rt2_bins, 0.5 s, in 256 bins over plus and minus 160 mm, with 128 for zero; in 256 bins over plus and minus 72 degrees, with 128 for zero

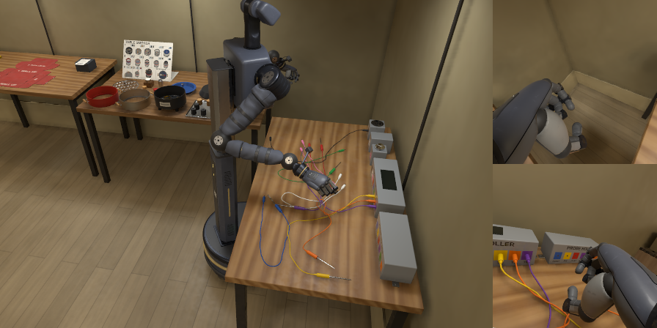R 203 -558 962, 49 -29 -82, 27 -84 46, 12, tips 18 28 106, 17 67 108, 6 43 74, -10 40 66, -21 39 60. L 441 350 1024, 14 -31 -94, -91 -42 0, 12, tips 17 -27 107, 17 -66 108, 6 -44 74, -10 -40 66, -21 -39 60. Base. Camera -518 -1590 2032, 25 76 -60, 95 -32 -1

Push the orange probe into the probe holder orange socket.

0 59 67 108 141 134 73 222 128 128 128 128 128 128 128 128 128 128 128 128 128 128 128 128 128 128 128 128 128 222 128 128 128 128 128 128 128 128 128 128 128 128 128 128 128 128 128 128
